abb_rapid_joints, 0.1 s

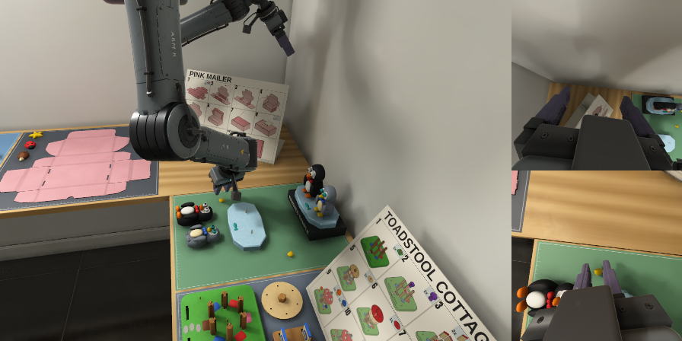R joints -3 33 -55 88 -43 -30 -17, 153 -87 831, -16 42 -89, 93 36 0, 24. L joints -18 0 0 139 4 -87 -4, 410 252 1180, 56 0 -83, 0 -100 0, 94. Torso joints 682. Base. Camera 107 -920 1514, 15 79 -59, 99 -15 5
T_ROB_R: MoveAbsJ [-2.6,33.2,-54.9,88.4,-42.6,-30.2,-16.9], vmax, fine, tool0;
T_ROB_R: g_MoveTo 24.3;
T_ROB_L: MoveAbsJ [-17.5,-0.3,0.1,138.7,3.9,-87.0,-4.1], vmax, fine, tool0;
T_ROB_L: g_MoveTo 94.0;
Set_torso [682.5];
Set_base [0.0,0.0,0.0];

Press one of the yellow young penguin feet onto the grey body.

T_ROB_R: MoveAbsJ [-2.6,32.3,-55.3,86.2,-41.2,-29.3,-18.2], vmax, fine, tool0;
T_ROB_L: MoveAbsJ [-17.5,-0.4,0.2,138.7,3.9,-87.0,-4.3], vmax, fine, tool0;
